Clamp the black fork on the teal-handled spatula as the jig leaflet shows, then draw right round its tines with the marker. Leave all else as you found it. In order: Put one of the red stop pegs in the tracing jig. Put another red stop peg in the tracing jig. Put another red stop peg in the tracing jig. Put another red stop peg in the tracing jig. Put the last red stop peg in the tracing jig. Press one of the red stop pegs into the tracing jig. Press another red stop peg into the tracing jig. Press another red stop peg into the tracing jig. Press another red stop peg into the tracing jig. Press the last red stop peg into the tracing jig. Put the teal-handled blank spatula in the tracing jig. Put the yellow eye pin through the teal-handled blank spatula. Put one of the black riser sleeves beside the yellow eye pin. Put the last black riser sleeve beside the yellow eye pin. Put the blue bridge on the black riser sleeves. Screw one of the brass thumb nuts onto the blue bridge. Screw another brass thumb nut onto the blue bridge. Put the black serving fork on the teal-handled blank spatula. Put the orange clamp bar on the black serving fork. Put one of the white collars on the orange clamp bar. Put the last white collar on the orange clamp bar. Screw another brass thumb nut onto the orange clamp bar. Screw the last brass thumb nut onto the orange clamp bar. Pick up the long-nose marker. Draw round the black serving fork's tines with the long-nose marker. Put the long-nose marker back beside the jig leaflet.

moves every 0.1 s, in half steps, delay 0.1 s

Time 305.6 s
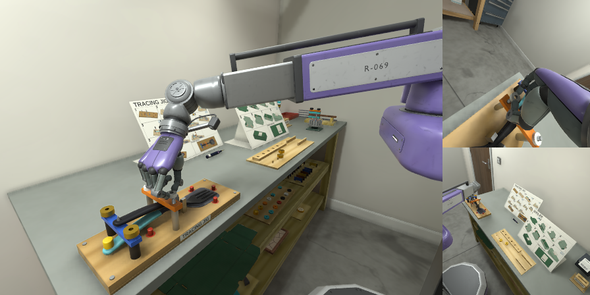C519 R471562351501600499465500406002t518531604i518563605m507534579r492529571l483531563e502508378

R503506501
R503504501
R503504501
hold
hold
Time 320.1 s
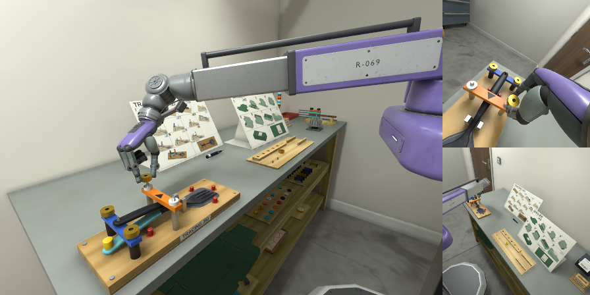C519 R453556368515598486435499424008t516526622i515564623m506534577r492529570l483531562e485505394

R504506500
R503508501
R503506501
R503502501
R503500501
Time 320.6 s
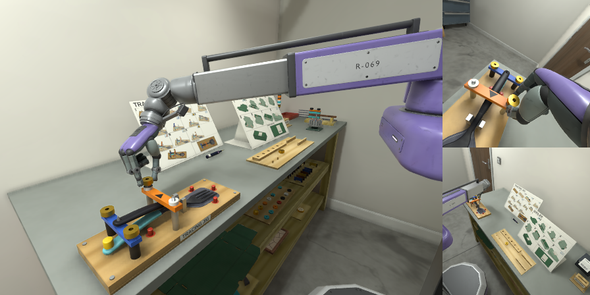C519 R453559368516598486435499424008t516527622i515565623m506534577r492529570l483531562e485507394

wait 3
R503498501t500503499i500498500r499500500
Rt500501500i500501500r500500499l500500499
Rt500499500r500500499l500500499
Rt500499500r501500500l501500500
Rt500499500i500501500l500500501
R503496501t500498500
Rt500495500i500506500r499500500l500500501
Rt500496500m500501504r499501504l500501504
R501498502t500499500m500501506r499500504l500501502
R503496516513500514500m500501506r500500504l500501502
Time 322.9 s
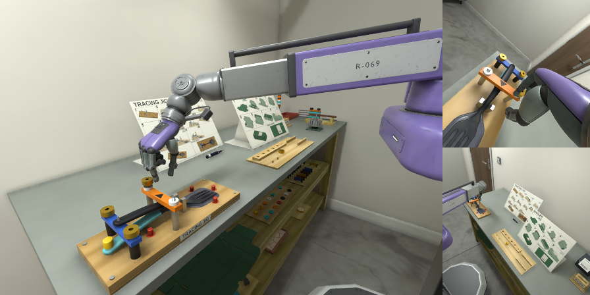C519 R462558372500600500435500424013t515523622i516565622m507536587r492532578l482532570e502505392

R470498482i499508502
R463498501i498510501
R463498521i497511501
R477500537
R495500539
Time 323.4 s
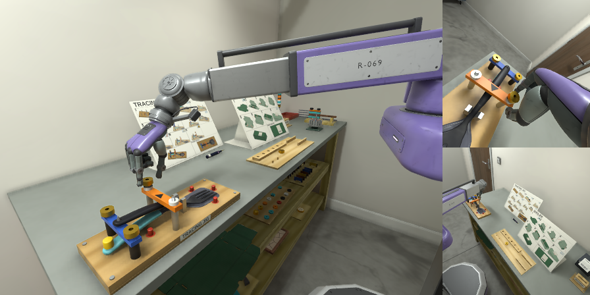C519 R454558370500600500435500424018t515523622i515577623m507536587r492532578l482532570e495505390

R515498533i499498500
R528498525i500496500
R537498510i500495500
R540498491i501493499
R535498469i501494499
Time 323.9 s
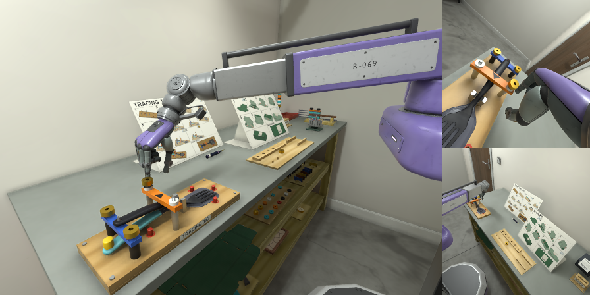C519 R458558378500600500434500425017t515523622i514574623m507536587r492532578l482532570e498505396

R520500461
R498500466
R481498471i500504501
R469498483i499508501
R461498500i498510501
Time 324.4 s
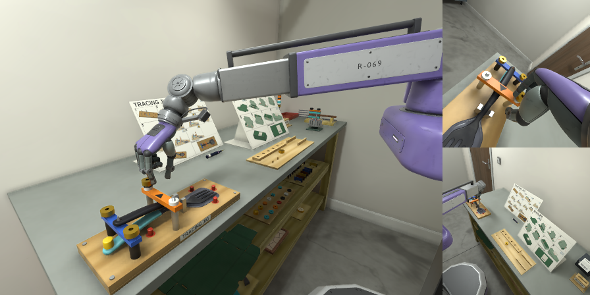C519 R460559368500600500435500424013t515523622i517565622m507536587r492532578l482532570e500505389

R465498520i497511501
R475500537i497505500
R495498539
R514498536i500498500
R529498522i500497500
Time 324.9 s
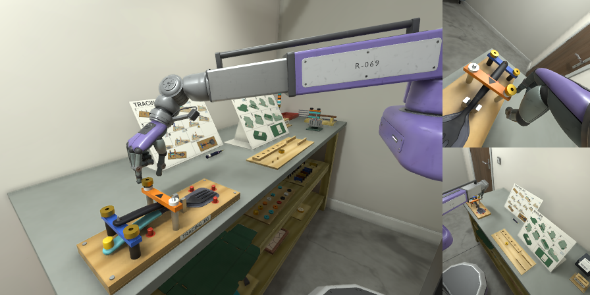C519 R454559375500600500435500424019t515523622i514578623m507536587r492532578l482532570e494505393

R537498510i501495501
R540498491i501493501
R537498470i502491500
R521500458
R498500461
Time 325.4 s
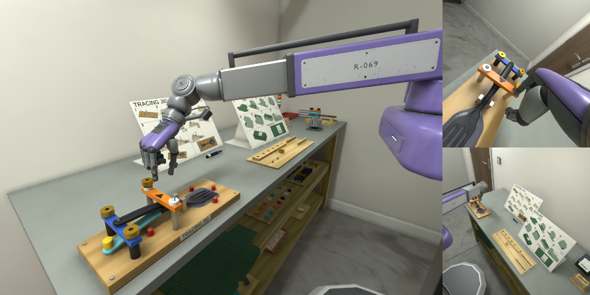C519 R462559374500600500435500424015t515523622i515569623m507536587r492532578l482532570e502505394

R479498472i500503500
R467498484i499507501
R462498504i498509501
R465498520i497509501
R480498533
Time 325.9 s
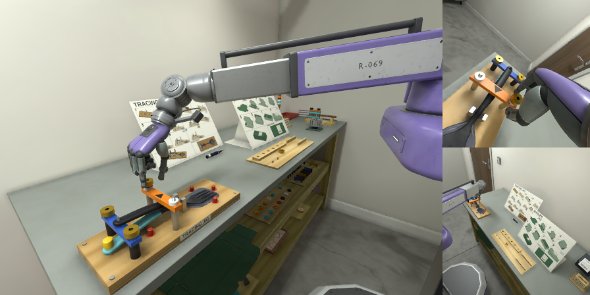C519 R456559369500600500435500424017t515523622i516575623m507536587r492532578l482532570e496505389

R495498539
R514498536i500498500
R529498526i500496500
R537498510i501495500
R540500491i501494499
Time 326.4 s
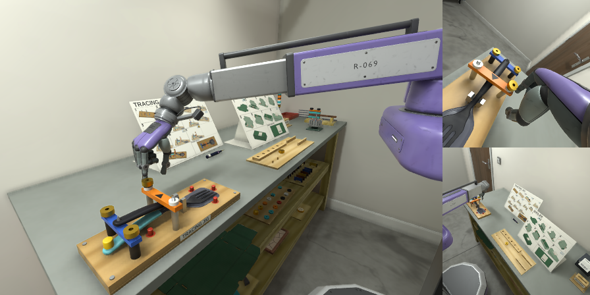C519 R457559377500600500435500424019t515523622i514577623m507536587r492532578l482532570e496505396

R533500470i501495499
R518500461
R498498466
R483498471i500505501
R469498483i499508502
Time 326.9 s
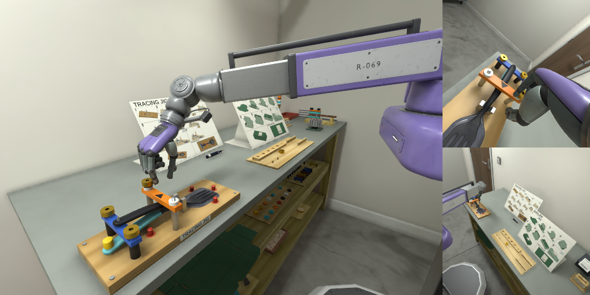C519 R461559370500600500435500424012t515523622i516564621m507536587r492532578l482532570e501506390

R462498499i499510502
R471498508i498511501
R484500509i497506500
R495498504i498502499
Ri499498500
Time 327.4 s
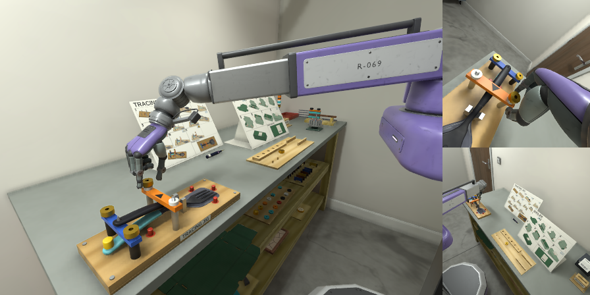C519 R455560369500600500435500424018t515523622i515577623m507536587r492532578l482532570e495506389

Ri501496500
hold
Ri501497500
Ri500497500
hold
R499496513i500496500
R493494529
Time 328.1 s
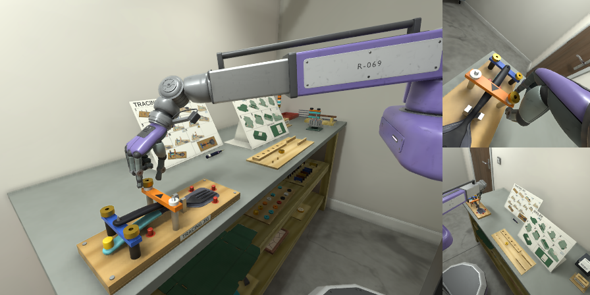C519 R455559369500600500435500424017t515523622i515574623m507536587r492532578l482532570e495506389

R501494537i501495499
R516496537
R531498526i501493499
R540498511i501492499
R540498491i502493499
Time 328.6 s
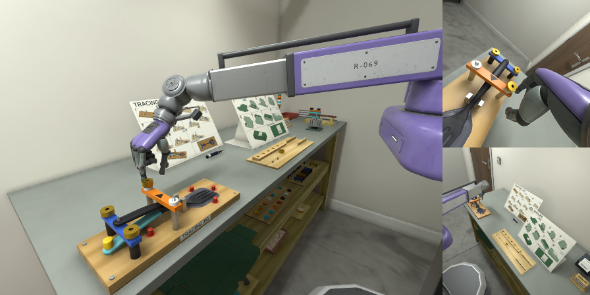C519 R456559377500600500435500424017t515523622i514574623m507536587r492532578l482532570e496505395

R534498472i501496500
R514498468i500501501
R499498468i499504501
R482498475
R469498485i499508501
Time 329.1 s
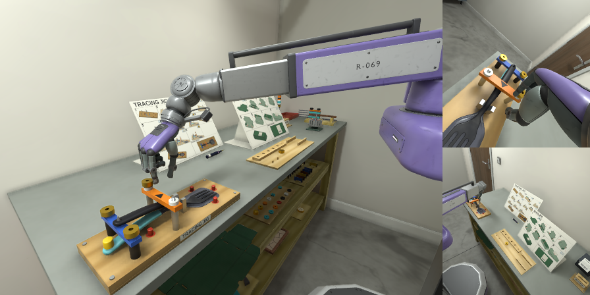C519 R461559371500600500435500424013t515523622i516565622m507536587r492532578l482532570e501505390

R464498503i498509501
R463498521i497510501
R476500535
R495500539
R515498535i500498500
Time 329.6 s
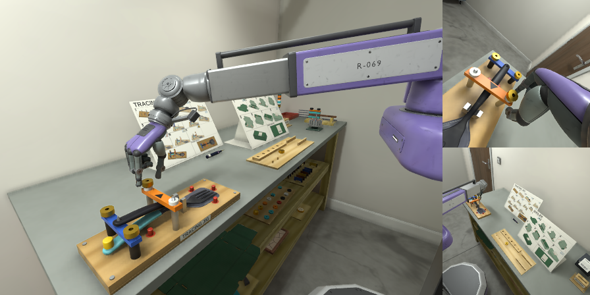C519 R454559372500600500435500424018t515523622i514577623m507536587r492532578l482532570e494505391

R529498526
R536498508i501495500
R540498491i501494499
R535498471i501494499
R522500460i501499499
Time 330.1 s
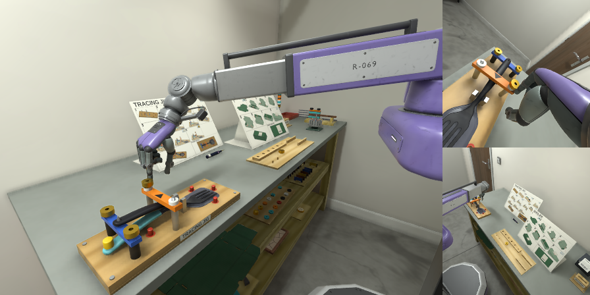C519 R459559377500600500434500425016t515523622i514571623m507536587r492532578l482532570e500505395

R497498464i500501500
R481498471i500504501
R469498485i499506501
R462498499i498511502
R468498507i497518503
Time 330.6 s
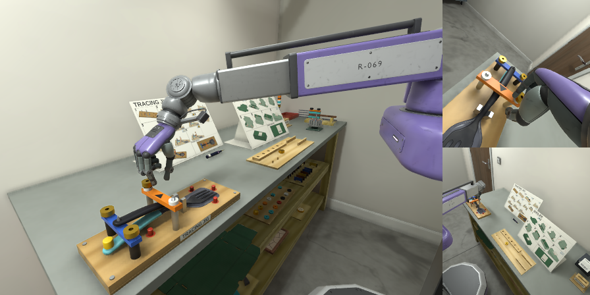C519 R459559368501600500435501424010t515523622i518559621m507536587r492532578l482532570e499506388

R474498511i496524503
Ri495529503
Ri494528501
Ri493530500
R481500511i492530499
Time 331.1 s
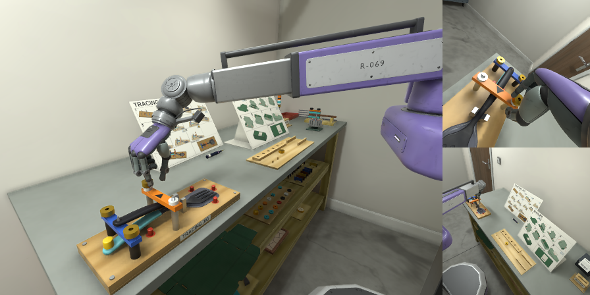C519 R458559368501600500436501423011t516523622i519561622m507536587r492532578l482532570e496506389

Ri491531498
Ri490532498
Ri490525496
Ri501490501
Ri503480502
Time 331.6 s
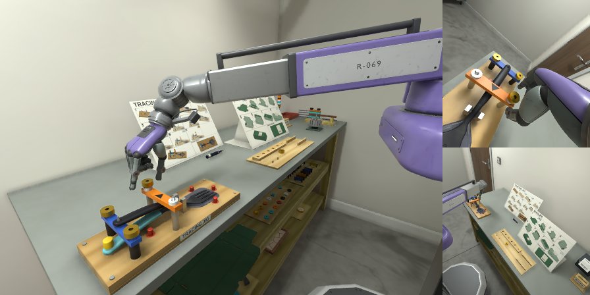C519 R454560369500600500435500424027t515523622i512594621m507536587r492532578l482532570e494506389

Ri503480502
hold
hold
Ri500496500
hold
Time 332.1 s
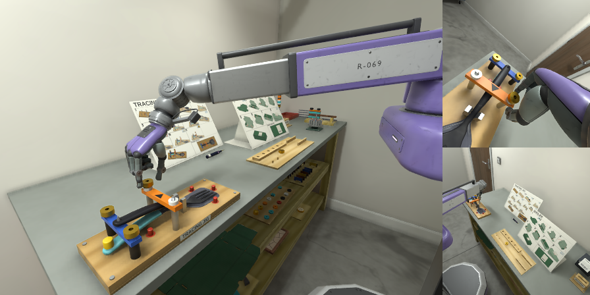C519 R455559369500600500435500424017t515523622i515575623m507536587r492532578l482532570e495506389

Ri500496500
Ri501496500
Ri501495499
hold
hold
Ri501495499
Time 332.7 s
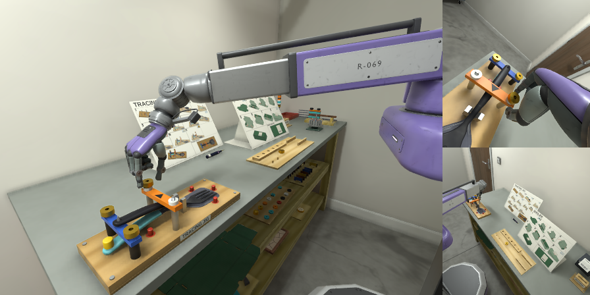C519 R455559369500600500435500424017t515523622i515574623m507536587r492532578l482532570e495506389

Ri501494500
R502498499t499504499i500501500
R498502496t500505499i500502500
R498502495t500505500i500503500
R498500496
Rt500503500
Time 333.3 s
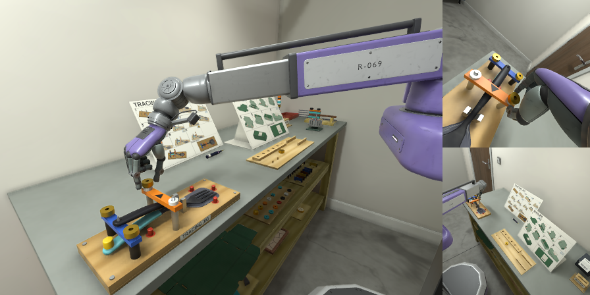C519 R454560368500600500435500424014t515527622i515575623m507536587r492532578l482532570e494506389

Rt500504500
hold
Rt500503499i500496500
Rt501515494i501483498m500499497r500499497l501500498
Rt503528487i504469493m500498496r500499496l501499496
Rt505535481i506464487m500498496r500499496l502499496
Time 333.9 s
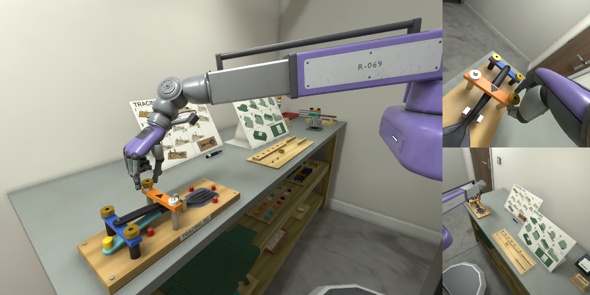C519 R454560368500600500435500424008t515531622i515571623m507536586r492531578l482532570e494506388

R502496499500508500500m500498496r500499496l502499496
R502496499500524500500t505536480i506465486m500498496r500499496l501499496
R502496499500536500500t504536480m500498496r500499496l501499496
R502496499500540500500i506466487m500499496r500499496l501499496
R500496500501540502500m500499496r500499496l501500497
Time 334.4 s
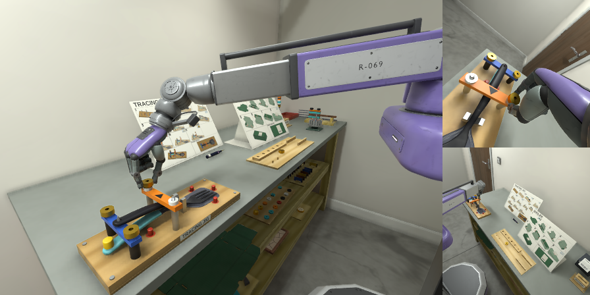C519 R454560368501600500424500435003t514533621i515568622m507533580r492530572l483530563e497506386

R501496502501540502500t508536480m500499496r500499496l500500498
R501498502500540500500m500499496r500499496l500500498
R499498503498540501500
R499496503501540502500t513536480m500500497r500500496l500501499
R501496502501542502500
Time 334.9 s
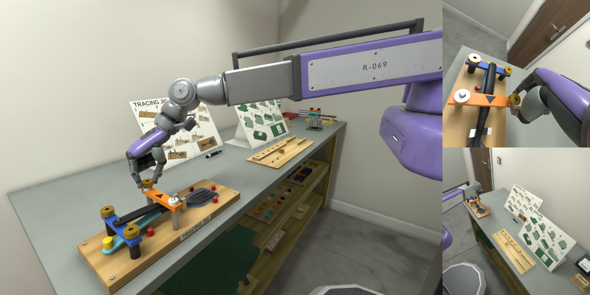C519 R454560368501600499406500465001t508533621i518566622m507531574r492528567l483530558e503506379

R502496504501542502500t516537479m500501498l500501499
R502496504500540500500t517537479m500501498r499500497
R502496504502534499500
R502496504502524499500t520536479m500500498
R502496504503518501500
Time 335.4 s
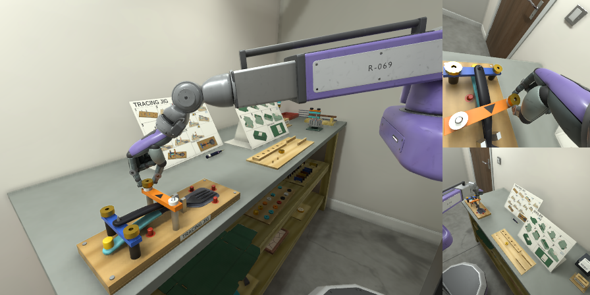C519 R454560368500600499400500500000t505534620i519565622m507532571r492528564l483531557e507506372

R502496504500516500500t522536478
R502496504500516500500
R503498501500496500500t523537478
hold
Rt524537477
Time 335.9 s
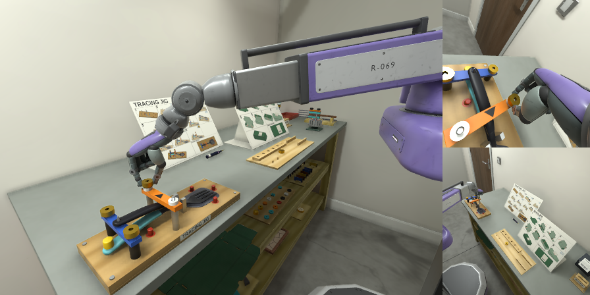C519 R454560368500600499400500508000t505534620i519565622m507532570r492528564l483531556e507506370

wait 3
Rt515522491i500480494r500500499
R501494502t502502500i500498500r500500499
Rt500499500i500501500r499500500
R503494501r499500500
Rt502500500i500501500r500500499
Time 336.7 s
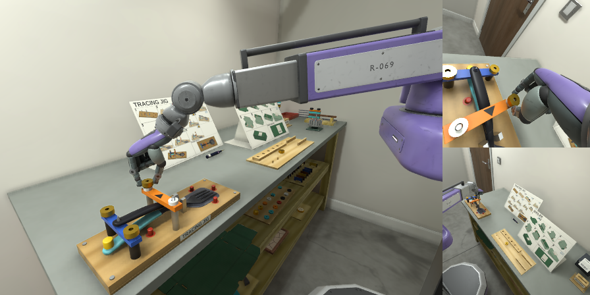C519 R454560368500600499400500506003t505532621i519567623m507532570r492528564l483531556e507506370

Rt502500500r500500499
Rt501496499i500504500
Rt505492500i498509500m500501508r500500504l500500506
Rt508489500i497511500m500502509r500502509l500499507
R501496502t507493501i497506500m500503510l500501507
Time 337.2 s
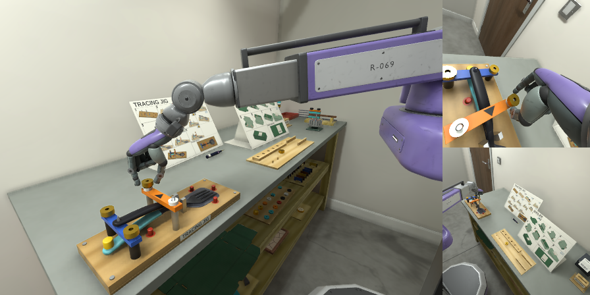C519 R454560368500600499400500506012t509526621i518574623m507532574r492528567l482531559e507506370

R501484502t504497501i498502500m499503509r500501505l500501504
R503470503t502500501i499499500m499502507r500501505l500502507
R514460511502498499500i499498500m500501505
R527458525i499497500l500501502
R547464547502496495500m500501502r499501501l500501502
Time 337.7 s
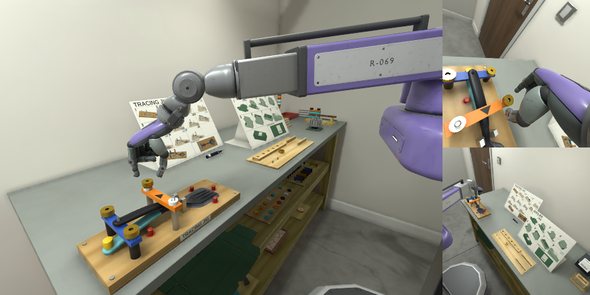C519 R455553369500600500400500506020t515521622i516577623m506536585r492531577l482532569e508501371

R565474568502496490500i500497500l500500502
R577486584503494488500i500497500l500500502
R581496589504492485500t500502500i500498500
R583504593503490483500t501510498i501491499m500499498r500499498l501500499
R583508594501490482500t501500500i499500500m500500501r501500500l500500501
